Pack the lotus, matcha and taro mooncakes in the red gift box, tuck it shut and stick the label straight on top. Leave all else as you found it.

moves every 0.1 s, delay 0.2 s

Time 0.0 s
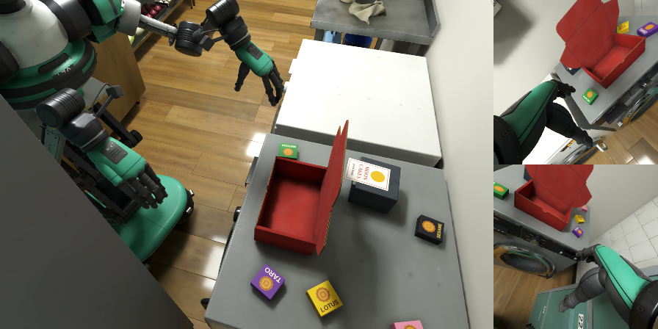C552 R443636345500600500587500451096t515488623i521606624m504606625r487607622l472604602e369652350 L510627413501600500413501550096t515512623i521394624m504394625r488393622l472396602e456628487

hold
B501501502
B505502507
B510504515
B516507522
B520510529
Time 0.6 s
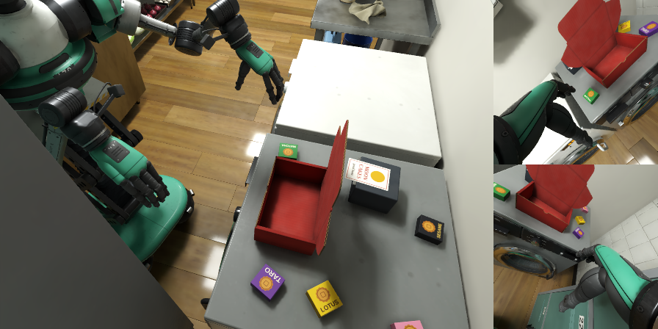C552 R446635346500600500588500453096t515488623i521606624m504606625r487607622l472604602e373652350 L512626416501600500412501548096t515512623i521394624m504394625r488393622l472396602e457628489

B525512536
B529514542
B532516548
R501500500 B535517552
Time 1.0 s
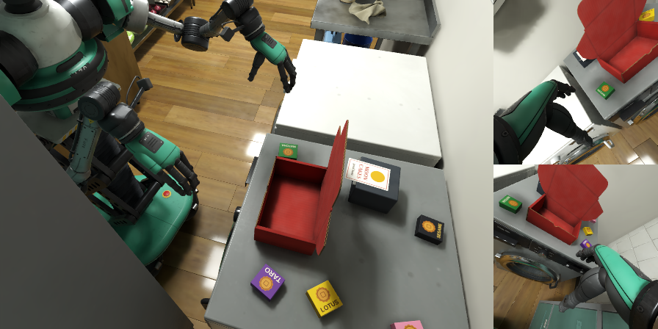C552 R466635355500600501592500462096t515488623i521606624m504606625r487607622l472604602e392652351 L524626431501600500408501539096t515512623i521394624m504394625r488393622l472396602e462628498

B537518556
B540520558
B541521560
B542521561
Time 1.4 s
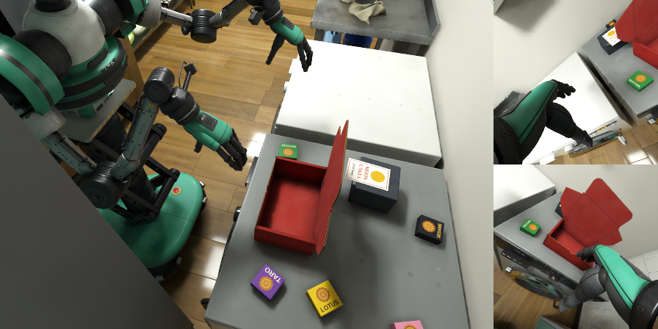C552 R494636372500600501597500477096t515488623i521606624m504606625r487607622l472604602e421652357 L539627456501600500403501524096t515512623i521394624m504394625r488393622l472396602e467628513

B541521562
B540520561
B539520559
B538519555
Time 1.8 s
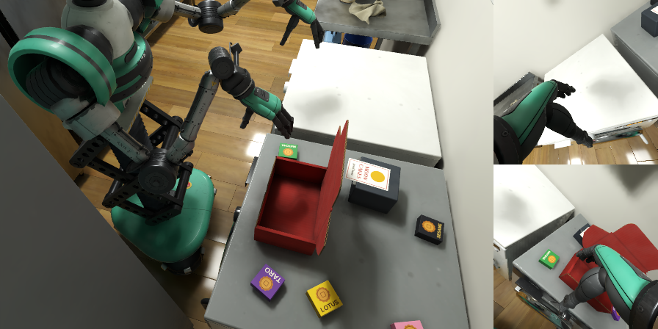C552 R522636397500600500600500494096t515488623i521606624m504606625r487607622l472604602e453652369 L552627488501600500400501507096t515512623i521394624m504394625r488393622l472396602e471628531

L499499500 B535517551
B532515547
B528514542
B524512536
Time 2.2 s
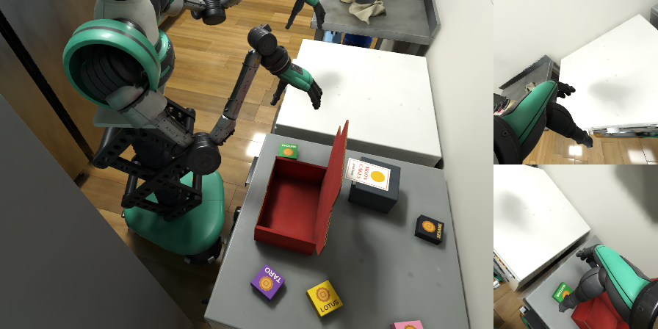C552 R542636422499600500600501509096t515488623i521606624m504606625r487607622l472604602e477652384 L558627516500600500400500491096t515512623i521394624m504394625r488393622l472396602e471628546

B519509529
B515506522
B510504514
B505502507
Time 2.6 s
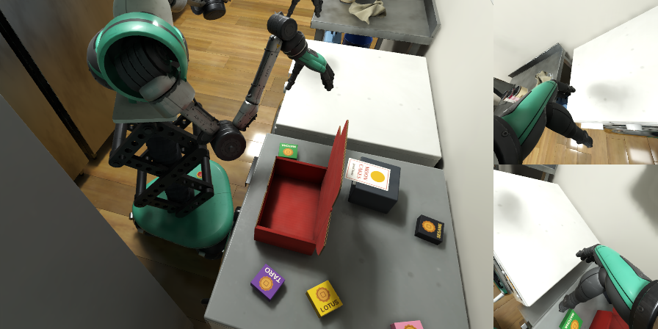C552 R551636438500600500598500518096t515488623i521606624m504606625r487607622l472604602e491652394 L559627533501600500402501483096t515512623i521394624m504394625r488393622l472396602e470628555

hold
hold
hold
hold
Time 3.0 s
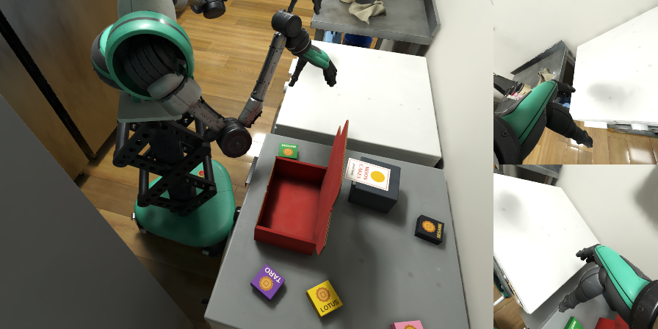C552 R552636440500600500598500519096t515488623i521606624m504606625r487607622l472604602e493652395 L559627535501600500402501481096t515512623i521394624m504394625r488393622l472396602e470628556

hold
R504494478500499501500t500504501i500496501m500496500r500496500l500497502e505495480
R508487456501498501500t500510501i500490501m500490500r500490500l500493504e508489462
R510483444501497501500t500508501i500493501m500488500r500488500l500491504e507487457
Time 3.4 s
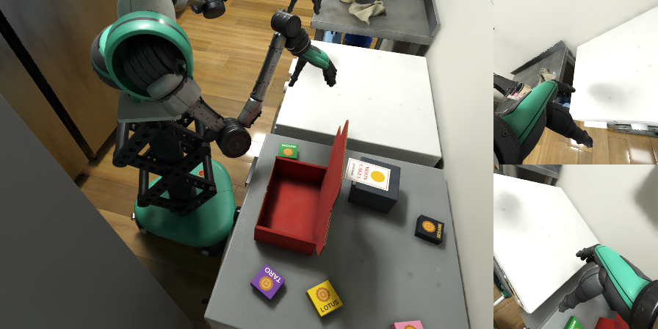C552 R553635437499600500598501520096t515489623i521604625m504605625r488605622l472604603e493652393 L559627535501600500402501481096t515512623i521394624m504394625r488393622l472396602e470628556

R510483445501497501500t500506500i500495500m500495500r500495500l500496502e504487463
R510484446501498502500t500501500i500500499r500497500l500498501e502485462
R510484447500498501500t500506501i500497500m500499500e499479453
R508485446500498501500t500502500m500498500l501500500e493475446
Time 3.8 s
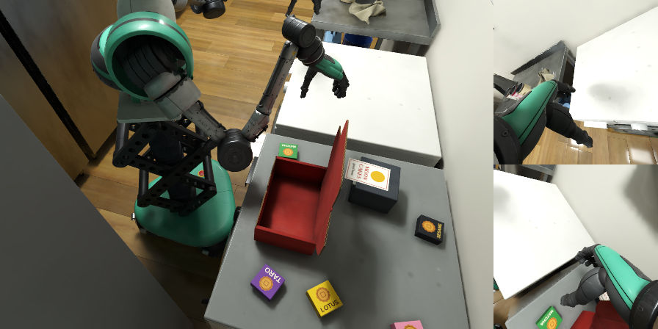C552 R557629414497600502597502523083t515498624i521596625m504596625r488595622l472597606e495646376 L559627535501600500402501481096t515512623i521394624m504394625r488393622l472396602e470628556

R505485445501498501500t500504500i500497500m500499500l501499500e487472445
R502486445501498501500t500508500i500495500m500498500l500499500e481471447
R499487445501498501500t500499500i500500499m500499500e477469450
R497488446500498501500i500502500l500499501e472469454
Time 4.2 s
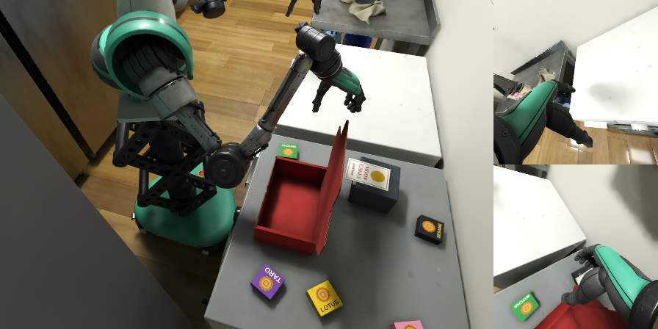C552 R559623392495600502596504526074t515504625i521592625m504594625r488594622l473595607e490635354 L559627535501600500402501481096t515512623i521394624m504394625r488393622l472396602e470628557

R495489446500498501500l501498501e469468459
R493489446500498501500l500499501e472475470
R491490446501498501500l500501500e480488484
R489491446e483492489
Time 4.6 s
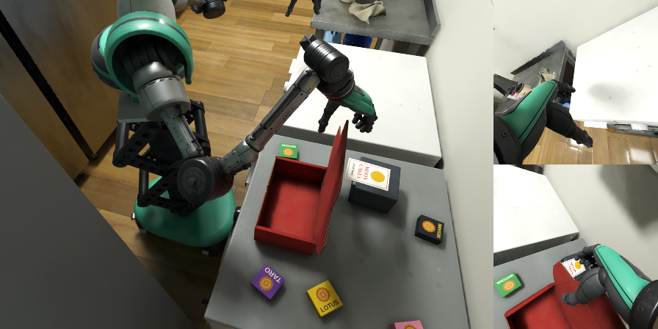C552 R557618369494600502595505529078t515501625i521594625m504593625r488594622l473593608e478623338 L559627535501600500402501481096t515512623i521394624m504394625r488393622l472396602e470628556

R488493446500499501500e484491489
R487494446499498502500
R487497446e489493493
R487501446500499501500e488492493
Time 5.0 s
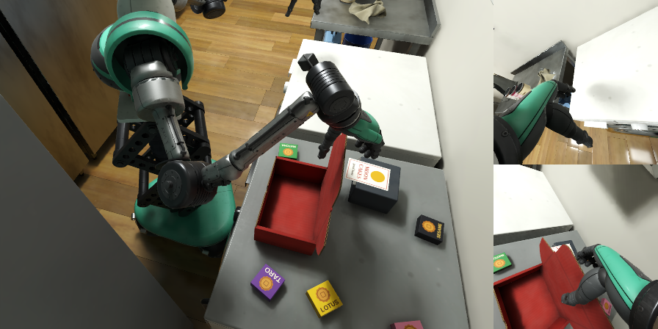C552 R553616350493600504595506531078t515501625i521594625m504593625r488594622l472595607e473621334 L559627535501600500402501481096t515512623i521394624m504394625r488393622l472396602e470628557

R488506446500498501500
R490513447500498502500
R492520449500498502500
R495529453499498502500
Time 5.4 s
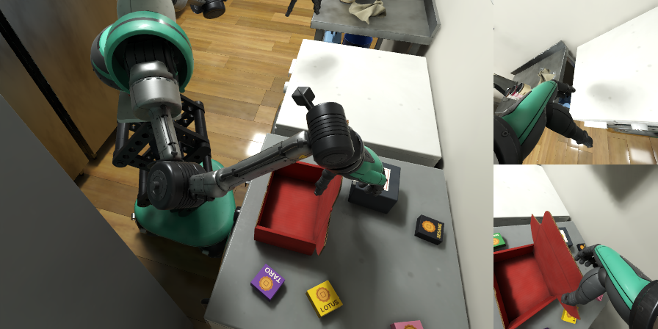C552 R547618324491600504594507534078t515501625i521594625m504593625r488594622l472595607e468618332 L559626535501600500402501481096t515512623i521394624m504394625r488393622l472396602e470628556

R497536458499498501500
R500542464499498501500
R502547470500498501500
R503550474500498502500
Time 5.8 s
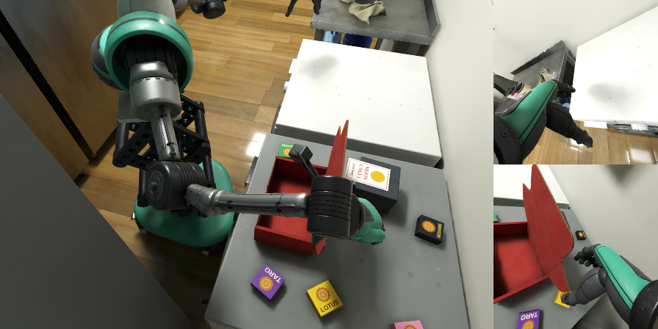C552 R546632307489599504593508537078t515501625i521594625m504593625r488594622l472595607e467619332 L559627535501600500402501481096t515512623i521394624m504394625r488393622l472396602e470628556

R504550475
R504550475499499501500
R504547477500498501500
R503530485
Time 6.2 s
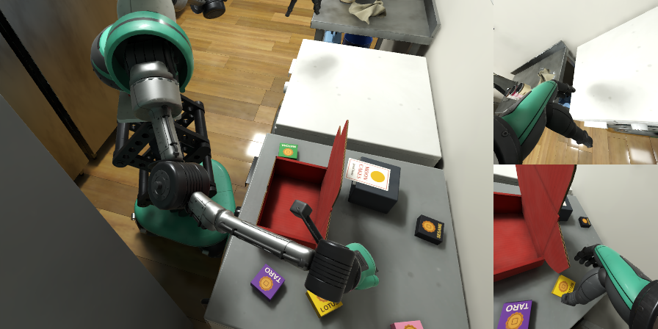C552 R547650297487599505592510539078t515501625i521594625m504593625r488594622l472595607e469619332 L559627535501600500402501481096t515512623i521394624m504394625r488393622l472396602e470628556

hold
hold
hold
hold
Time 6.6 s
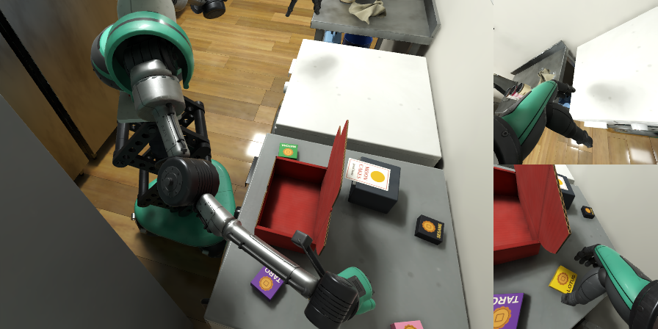C552 R548660292486599505591511540078t515501625i521594625m504593625r488594622l472595607e474617333 L559627535501600500402501481096t515512623i521394624m504394625r488393622l472396602e470628556

R500500500
R499507500
R497518501
R496528501
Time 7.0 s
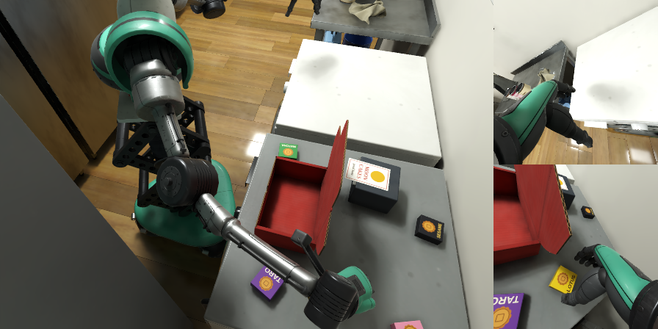C552 R548661292486599505591511540078t515501625i521594625m504593625r488594622l472595607e473618333 L559627535501600500402501481096t515512623i521394624m504394625r488393622l472396602e470628556

R496533500
R498527500
R499514500
hold
